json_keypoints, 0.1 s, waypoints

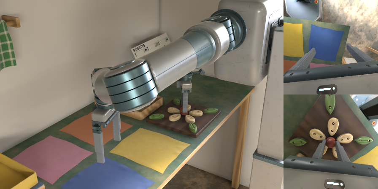R 397 -199 63, 0 0 -100, -57 82 0, 40. L 337 473 222, 0 0 -100, -27 96 0, 128. Base. Camera -330 1215 890, 52 -74 -43, -82 -57 -2
{"right": {"points": [396.5, -199.1, 183.0, 414.2, -224.0, 63.1, 379.8, -174.5, 62.8]}, "left": {"points": [336.4, 473.1, 341.9, 317.0, 544.3, 221.7, 356.3, 401.6, 222.1]}, "base": [0.0, 0.0, 0.000]}

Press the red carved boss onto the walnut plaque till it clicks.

{"right": {"points": [397.0, -198.9, 179.3, 412.2, -220.0, 59.5, 383.0, -178.8, 59.2]}, "left": {"points": [336.0, 472.5, 342.5, 317.5, 544.0, 222.4, 355.4, 400.9, 222.6]}, "base": [0.3, 0.0, 0.000]}
